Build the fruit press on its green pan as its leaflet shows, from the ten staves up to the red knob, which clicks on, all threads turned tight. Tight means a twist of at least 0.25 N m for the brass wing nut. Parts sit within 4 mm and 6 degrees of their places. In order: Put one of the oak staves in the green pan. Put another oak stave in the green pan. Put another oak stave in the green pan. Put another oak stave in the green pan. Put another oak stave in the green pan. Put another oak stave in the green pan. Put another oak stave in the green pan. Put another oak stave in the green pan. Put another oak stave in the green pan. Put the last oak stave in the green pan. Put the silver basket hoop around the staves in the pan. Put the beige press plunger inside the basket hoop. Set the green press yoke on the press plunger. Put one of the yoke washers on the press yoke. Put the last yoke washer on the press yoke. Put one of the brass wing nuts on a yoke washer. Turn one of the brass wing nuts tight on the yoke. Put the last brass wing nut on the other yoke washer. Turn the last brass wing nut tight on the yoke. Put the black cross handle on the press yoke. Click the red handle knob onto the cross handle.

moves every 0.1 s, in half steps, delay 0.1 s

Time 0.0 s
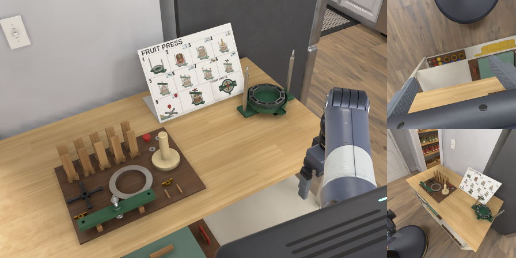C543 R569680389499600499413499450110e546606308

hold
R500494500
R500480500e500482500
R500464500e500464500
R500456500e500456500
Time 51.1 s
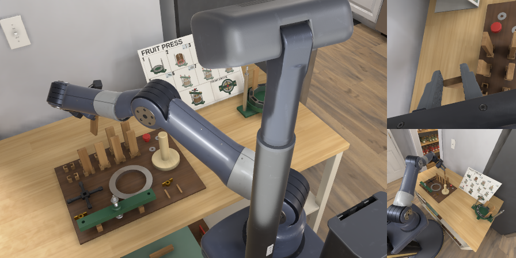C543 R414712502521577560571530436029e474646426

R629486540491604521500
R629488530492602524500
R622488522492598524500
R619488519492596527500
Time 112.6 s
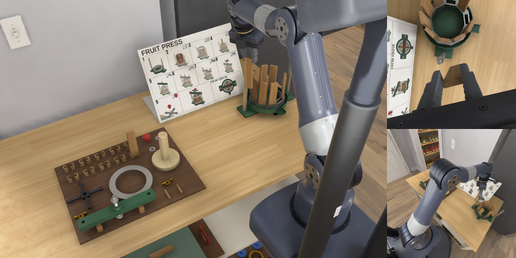C543 R549695546521597510578490438029e561615460

R605490564507532501500
R605492567509532502500
R601496569512532501500
R591500566512530501500
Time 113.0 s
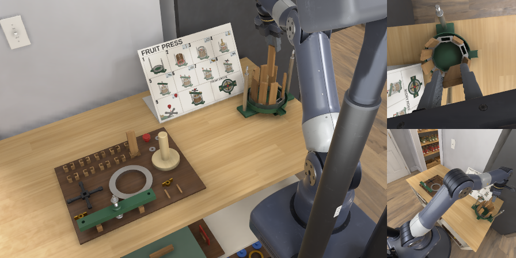C543 R572694560522597509560494420029e570622470

R567508550510524500500
R545520533507516501500
R522544517
R506566505
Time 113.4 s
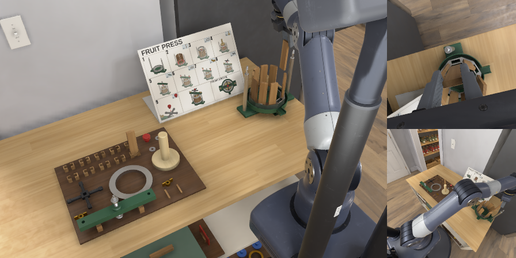C543 R585698571523597511547499412029e576631478

R500574497
R500572497
R501560498
R500550497
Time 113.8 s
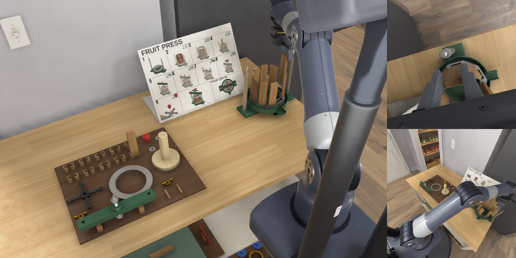C543 R585714571523597511547499412029e576634481

R500526497
hold
hold
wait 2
R500500497
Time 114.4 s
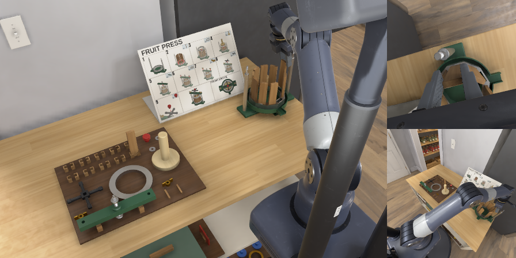C543 R585719571523597512547499412029e576636482

R498500496
hold
hold
hold
R497506498501502498500
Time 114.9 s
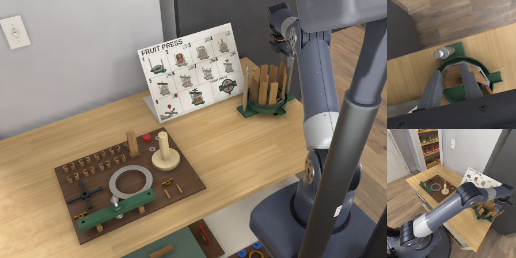C543 R585719570523597512547499412029e576636482

R494516498
R497520498
R500516497
hold
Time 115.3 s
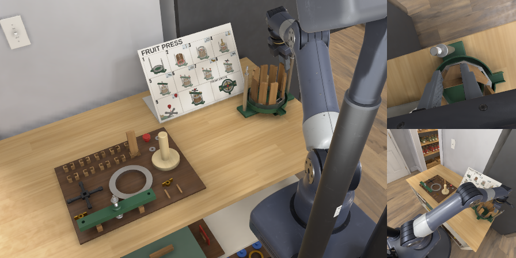C543 R584723570524596512546499411029e575637483

R501500498
hold
hold
R500508497
R500518497
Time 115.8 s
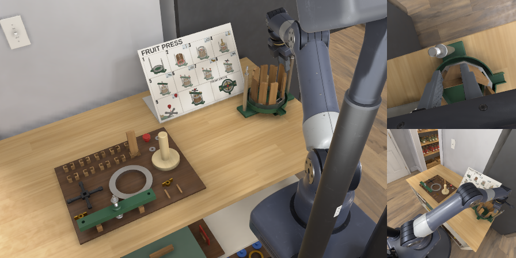C543 R584724570524596512546499411029e575638483

R501522498
R501520498
R501512498
hold
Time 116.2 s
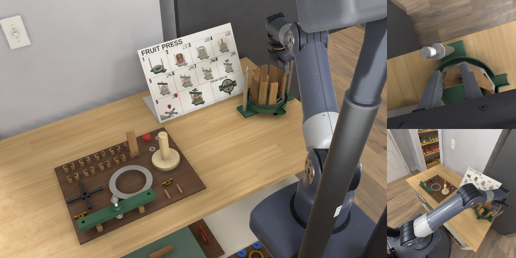C543 R584729570524596512546499411029e575639484

hold
R500500497502500501510
R500500497500500500503
R501484498
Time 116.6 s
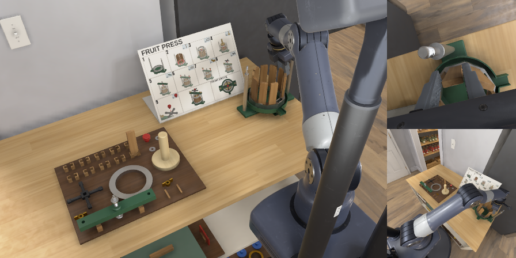C543 R584729570524596512546500411038e575639484

R501462498
R491444493
R474438482502500501500
R445440470
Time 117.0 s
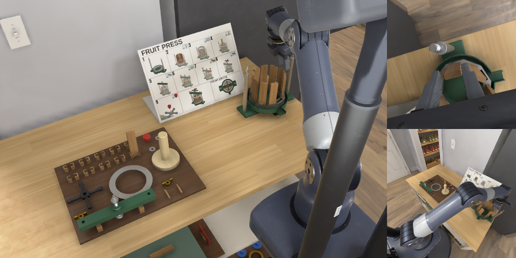C543 R583720570524596512546500411032e575637482

R419442454499500502500
R401448445498500503500
R391454441498500506500
R391468441498500506500
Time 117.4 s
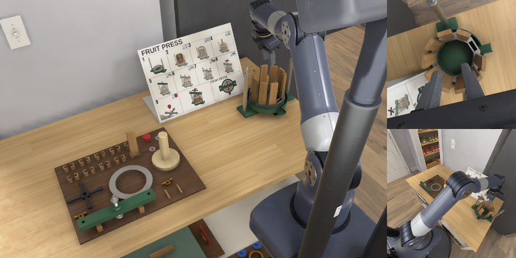C543 R564708560522597512546500411032e568626474

R388478438496500505500
R385488436495500506500
R388498438497498508500
R388506438497498508500
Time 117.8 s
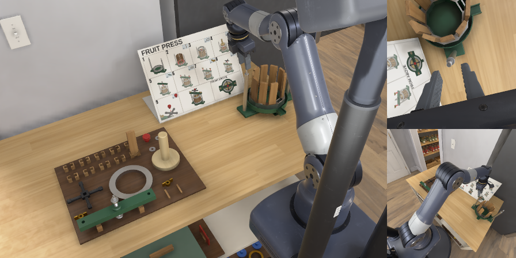C543 R539704546518598510547500412032e559620465

R386510439497500508500
R387514437495500509500
R388518438495500509500
R388520438497500508500
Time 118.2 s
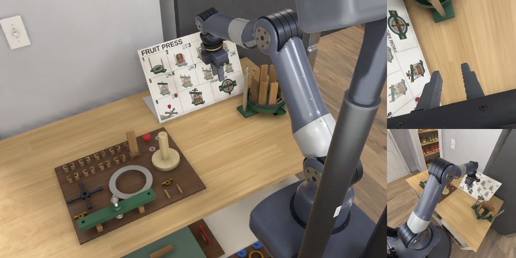C543 R513707533513599507547500412032e549620460

R387524440497500508500
R390524440495500506500
R388524438495500506500
R390524440497500508500
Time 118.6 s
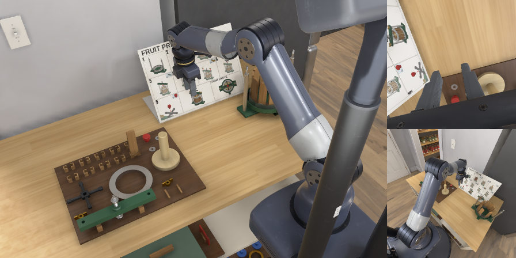C543 R488713519509600504547500412032e538624457

R390524440497500508500
R390522440498500506500
R388522438498500506500
R393522439497498508500
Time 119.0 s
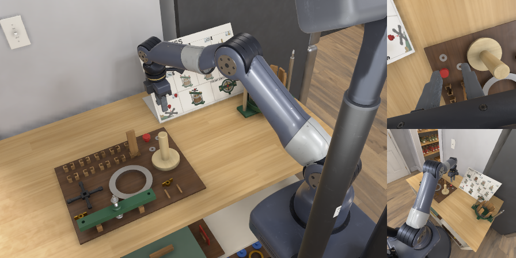C543 R463718506505600502547500412032e525632453

R394522440497498508500
R407518447498500506500
R431512462499500504500
R460506476499500504500
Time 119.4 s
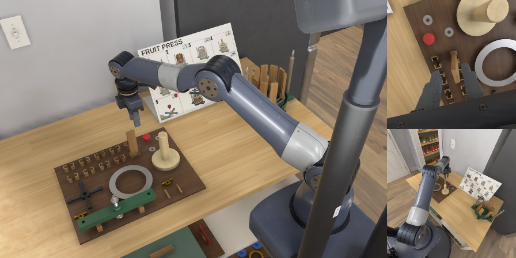C543 R441723494501600501547500412032e512645449

R485502491
hold
R503498500
hold
hold
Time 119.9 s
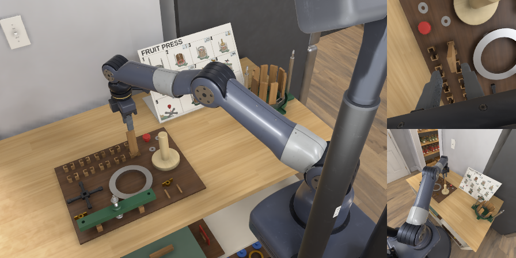C543 R437724492500600500547500412032e509649448

hold
R504498501
hold
R504498501
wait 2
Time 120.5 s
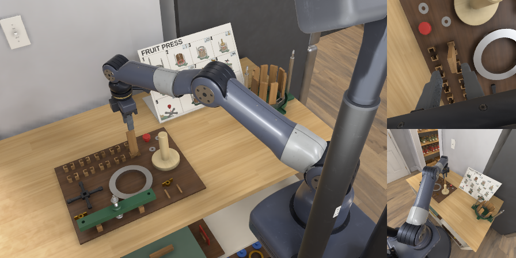C543 R437724492500600500547500412032e509649448

R504520498500500500492
R502542497
R501550498500502500500
R503542500
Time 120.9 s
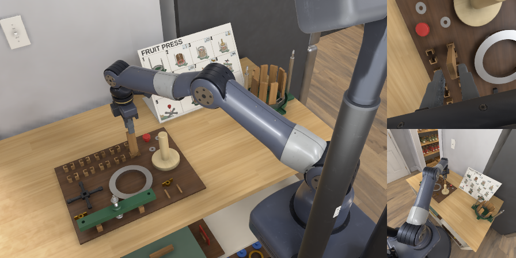C543 R437730492500600500547500412024e509650449

R503524500
hold
hold
hold
hold
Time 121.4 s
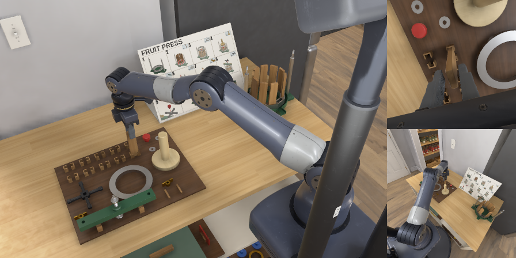C543 R437735492500600500546500411024e508653449

R503498500500500500476
hold
hold
hold
hold
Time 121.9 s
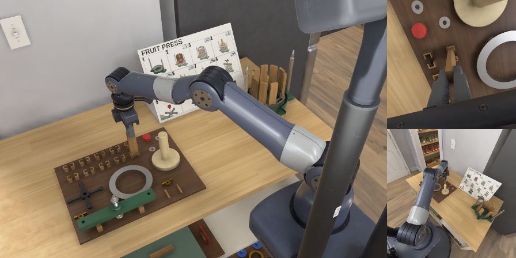C543 R437735492500600500546500411009e508653449

hold
R503494500
R504474498
R506454499
R521452506500498500500
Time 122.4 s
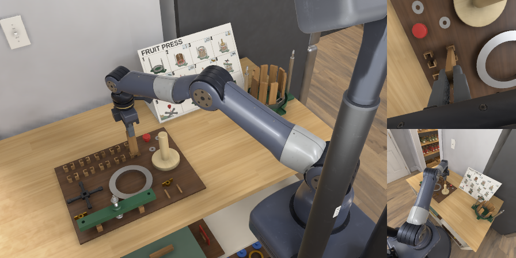C543 R437733492500600500546500411009e508652449

R542460515
R573464527500496500500
R597466538500494500500
R609466542500492500500
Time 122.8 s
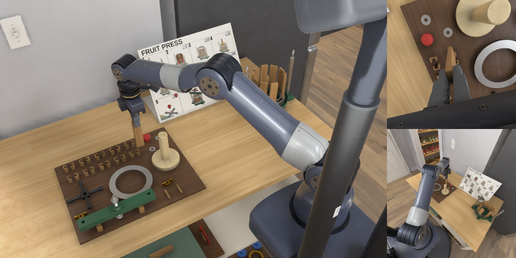C543 R446724495500600500548500412009e515641450

R609470542500492500500
R614470543501494498500
R612470544501494498500
R615470544500492500500
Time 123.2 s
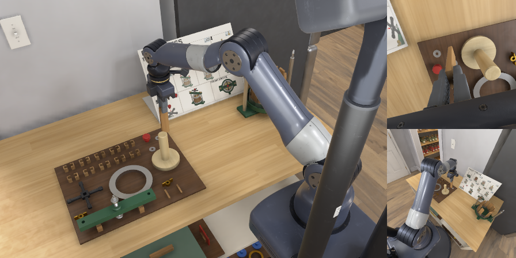C543 R470717505500600500553501415009e529626452

R614470543498492499500
R611468543500494497500
R612468544501494498500
R612468542501494498500
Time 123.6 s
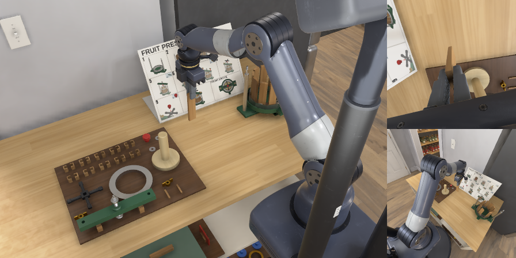C543 R494711515500600500557500418009e543618453

R614468543501494498500
R612468544501492498500
R612468544501492498500
R609470542500494497500
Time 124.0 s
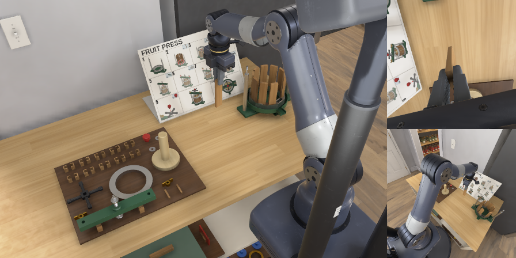C543 R519704525500600501562501421009e556613454

R612470544501494498500
R612474544501494498500
R614476543500494500500
R611480543500492500500
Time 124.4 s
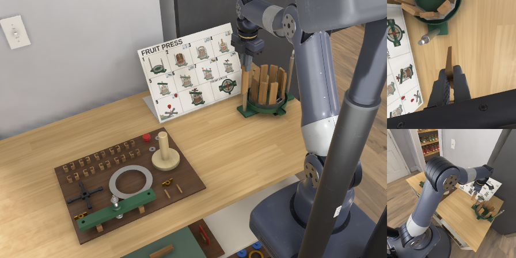C543 R544698535500600501566500425009e566612457

R612484544500492500500
R606488542500494500500
R600496540500494500500
R576506529
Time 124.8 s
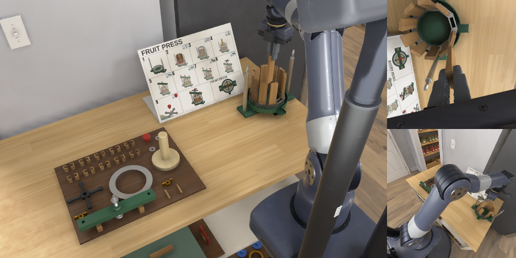C543 R568695545499600500570501428009e576614463

R548520517501498498500
R522544507501498498500
R506570502
R500576500
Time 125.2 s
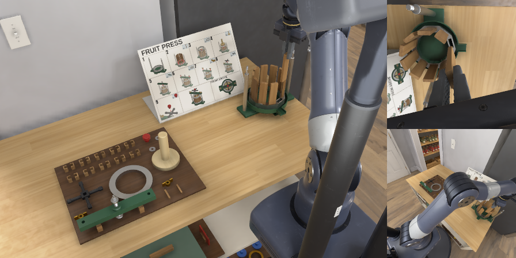C543 R580700550500600500572501430009e580618467

R498570499
R500562497
R501552498
R501526498
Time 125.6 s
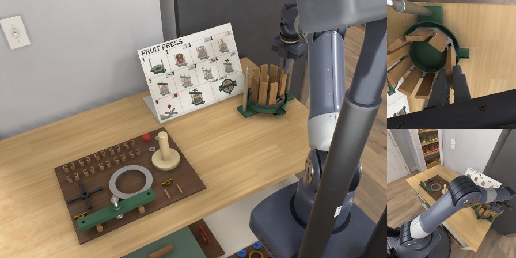C543 R580716550500600500572500430009e580623472

hold
hold
hold
hold
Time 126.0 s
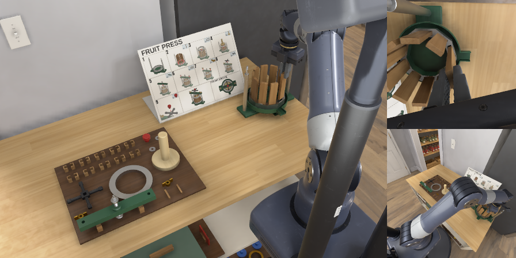C543 R580720550500600500572501430009e580624473

R500498497
R498498496
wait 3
R499508502
R496518505498500499500
